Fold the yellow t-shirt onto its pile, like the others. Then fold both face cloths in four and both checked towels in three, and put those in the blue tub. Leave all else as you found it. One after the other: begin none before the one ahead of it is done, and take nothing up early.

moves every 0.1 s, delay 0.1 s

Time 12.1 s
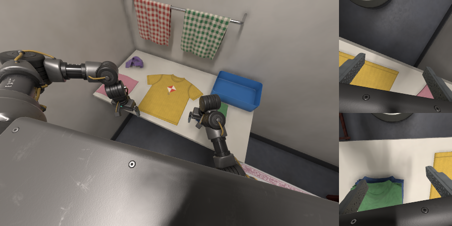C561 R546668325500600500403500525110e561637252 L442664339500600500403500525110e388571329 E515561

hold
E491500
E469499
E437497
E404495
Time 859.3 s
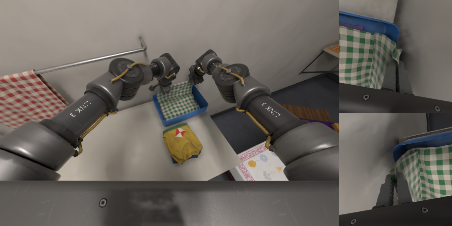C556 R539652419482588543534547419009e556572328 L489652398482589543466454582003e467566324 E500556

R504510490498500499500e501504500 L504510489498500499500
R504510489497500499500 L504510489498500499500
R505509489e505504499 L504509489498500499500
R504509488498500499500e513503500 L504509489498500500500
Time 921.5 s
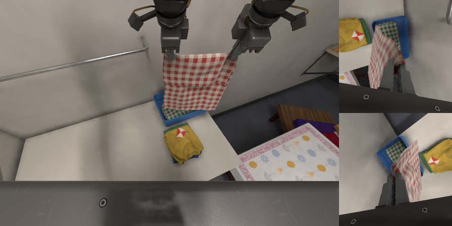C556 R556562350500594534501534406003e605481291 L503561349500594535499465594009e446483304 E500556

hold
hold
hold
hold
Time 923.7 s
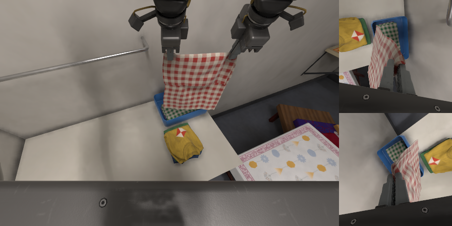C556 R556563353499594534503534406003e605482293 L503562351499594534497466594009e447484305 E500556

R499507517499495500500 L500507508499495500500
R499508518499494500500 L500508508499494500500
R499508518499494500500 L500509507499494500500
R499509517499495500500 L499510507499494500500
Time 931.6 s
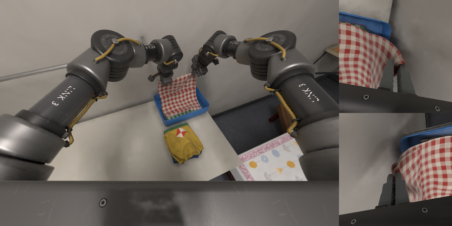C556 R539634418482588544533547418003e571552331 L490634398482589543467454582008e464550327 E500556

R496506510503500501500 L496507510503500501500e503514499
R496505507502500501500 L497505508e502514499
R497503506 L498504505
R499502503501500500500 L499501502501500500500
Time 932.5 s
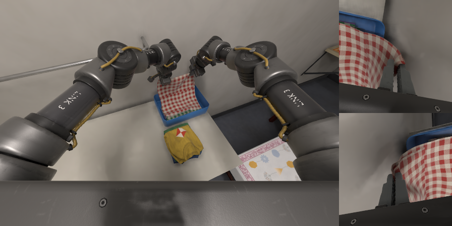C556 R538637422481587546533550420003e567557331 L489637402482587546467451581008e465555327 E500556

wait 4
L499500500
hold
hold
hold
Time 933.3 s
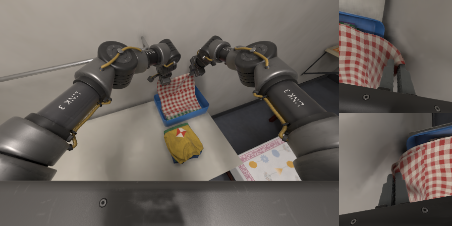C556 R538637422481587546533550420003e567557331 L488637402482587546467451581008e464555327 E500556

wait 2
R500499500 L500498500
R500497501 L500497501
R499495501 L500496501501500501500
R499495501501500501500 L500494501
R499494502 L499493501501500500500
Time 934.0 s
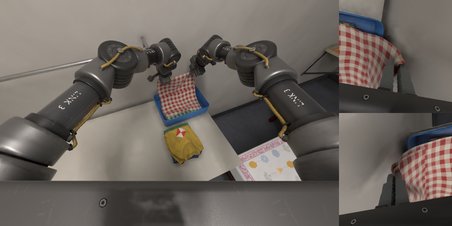C556 R537635422481586547533550420003e567556331 L488635402481587546467450580008e465554327 E500556

R500493502 L499493502501500500500
R499492502501500500500 L499492503501500501500
R499492502 L499492502501500501500
R500493502 L499492502501500500500
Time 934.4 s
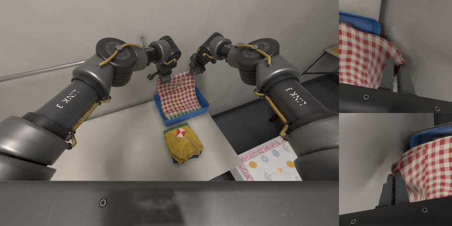C556 R537632423480586548532552421003e567554331 L488632403480586547468449580008e465552327 E500556

R499493502 L499493502501500500500
R499493501501500500500 L499493502501500500500
R499494501 L500494501501500500500
R500495501 L500495501
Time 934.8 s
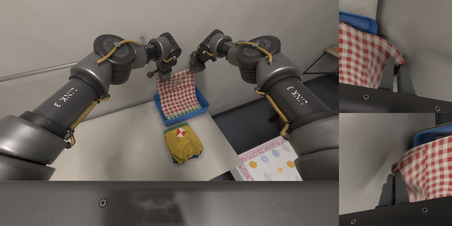C556 R537629424480585549532552421003e567553331 L488629404480585549468448579008e464550327 E500556

R500497501500500501500 L500496500
R500498501
hold
hold
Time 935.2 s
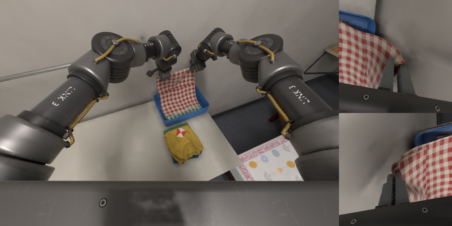C556 R537628425480585549532553421003e567553331 L488628404480585549468447579008e463550327 E500556

L500500500
hold
R500500499
R501498497 L501498498
R502496495 L502496495
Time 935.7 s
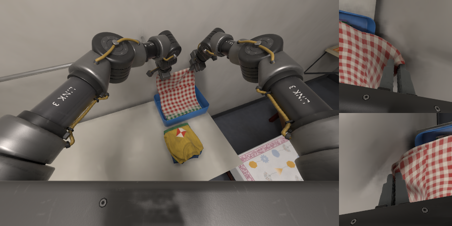C556 R537628424480585549532553421003e568552331 L488628404480585549468447579008e464550327 E500556

R503494493499501499500 L502494492499500500500
R504492490498500499500 L503493490498500500500
R504491488497500499500 L504492489498500499500
R505491488497500499500 L505491488497500499500
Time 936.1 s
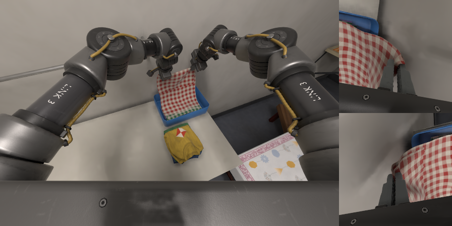C556 R539625420481586547532550420003e573547331 L489625400481586547467449580008e461546328 E500556

R504490487498500499500 L505491488497500499500
R505490487498500499500 L505491487497500499500
R505490488497500499500 L504490488497500499500
R505491487497500499500 L504490488497500499500
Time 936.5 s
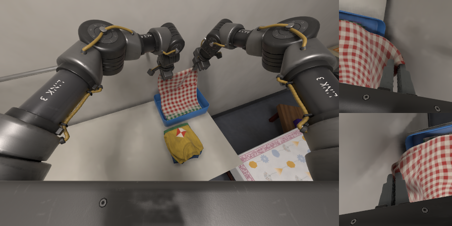C556 R541621415483588544533547418003e579541330 L491621395482588544467453582008e460543328 E500556

R504490487497500499500 L505491487497500499500
R505490488497500499500 L505491487497500499500
R505490488497500499500 L505490488
R505491488497500499500 L504490488498500499500e499486499
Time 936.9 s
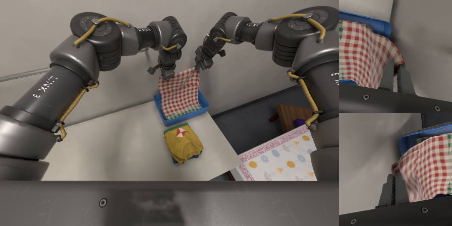C556 R543617409484590540533543416003e583536329 L494617390483590541466456583008e458539328 E500556

R505491488498500498500 L504491487497500499500e501484498
R504490488498500498500 L505490487497500499500e502483497
R504490487497500499500 L505490488497501499500e501481496
R504489488497500499500 L504490488497500499500e502482496
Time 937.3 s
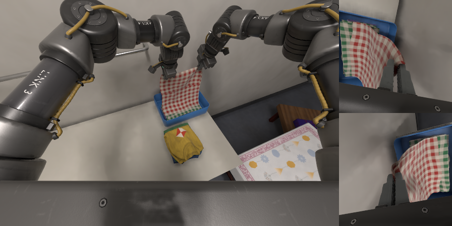C556 R545612404486592537534539415003e586532328 L496613384485592537466460585009e459531327 E500556

R505490488497500499500 L504489488497500499500e502483496
R504489489 L505488488e502482495
R504488489498500499500e505486496 L505488488498500499500e502482495
R504488488497500499500 L505488488497500499500e501486496
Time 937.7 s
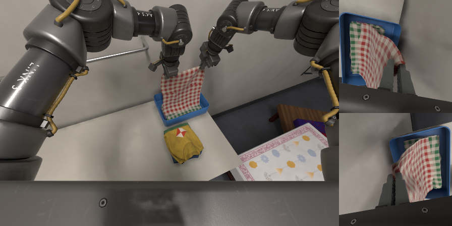C556 R547608399487593534535536413003e589527326 L498608379486593534465463586009e459523325 E500556

R504488488497500499500 L504488488497500499500e500489497
R505489489497500499500 L504489488497500499500e499490497
R504488490497500499500 L504489489497500499500e501487495
R504490488497500499500 L505490488497500499500e502485494
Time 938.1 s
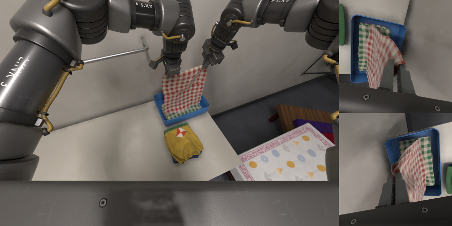C556 R549603395489595530535532412003e591522324 L500603374488595530465468588009e459518323 E500556

R505491488498500499500 L505491487498500499500e501487495
R505492488498500499500 L505492486498500499500
R505493488498500499500 L505493487498500499500
R504494488498500499500 L504495488498500499500
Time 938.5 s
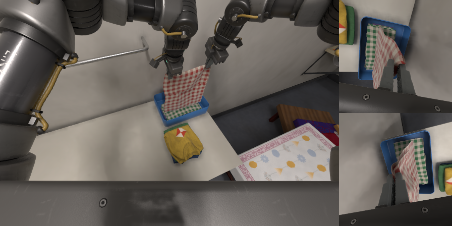C556 R551599390490596527536529411003e594519323 L502599369489596527465471589009e459514322 E500556

R505496487 L505496487498500500500
R505497487499500500500 L506496485e503491495
R505496487499500500500 L507496484499500500500e504488493
R506496486 L506496485e502490495
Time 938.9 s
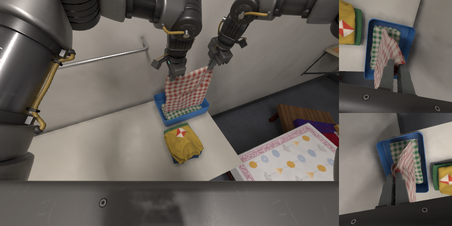C556 R553598384490596526535528411003e599517320 L505598363489596525464472589009e460510319 E500556

R505497487499499500500 L505497486e501494497
R504499489 L504499487499500499500e501496498
R503500491499500500500 L503500490e501498499
R502499494 L503499493
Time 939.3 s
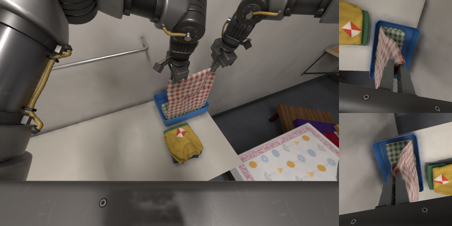C556 R555597379490596525536527411003e603516318 L507597357490596525464473589009e461508319 E500556

R501499497
hold
hold
hold
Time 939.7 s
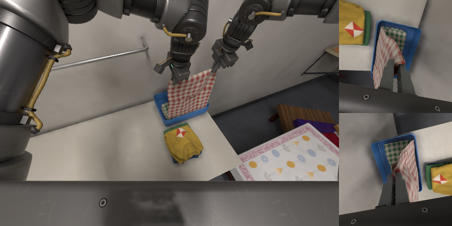C556 R556597378490596525536527411003e603516318 L507597357490596525464473590009e461508319 E500556

hold
hold
R500500499
hold
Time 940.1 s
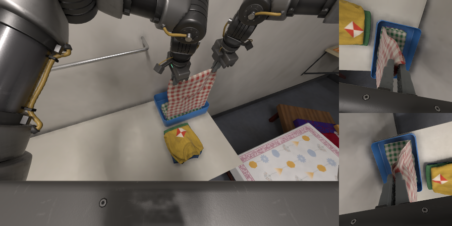C556 R555597378490596525536527411003e603516318 L507597356490596525464474590009e461508318 E500556

hold
hold
hold
hold
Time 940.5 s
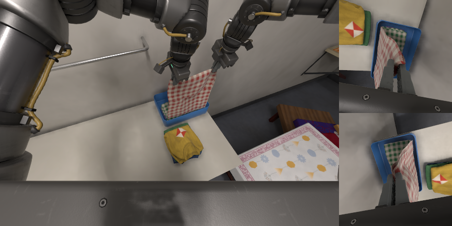C556 R555597378490596525536527411003e604516318 L507597356490596525464474590009e461508318 E500556

hold
hold
hold
R500502500 L499503500
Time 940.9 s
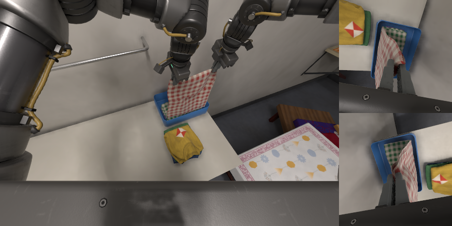C556 R555597378490596525536527411003e604516318 L507597357490596525464474590009e461508319 E500556

R499505501499500499500 L499505500
R499508502 L499508501
R498509503 L498510503
R498510505 L498510505
